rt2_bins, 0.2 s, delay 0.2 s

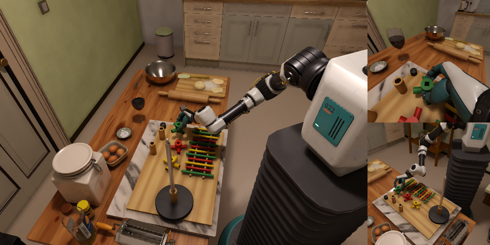R 296 -566 855, 52 -19 -83, -32 -95 2, 30, tips 15 23 124, 24 68 125, 6 69 125, -10 42 57, -22 41 52. Base. Camera 573 282 1712, -24 -69 -69, -93 36 -3

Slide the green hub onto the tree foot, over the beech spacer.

0 151 149 149 128 135 165 214 128 128 128 128 128 128 128 128 128 128 128 128 128 128 128 128 128 128
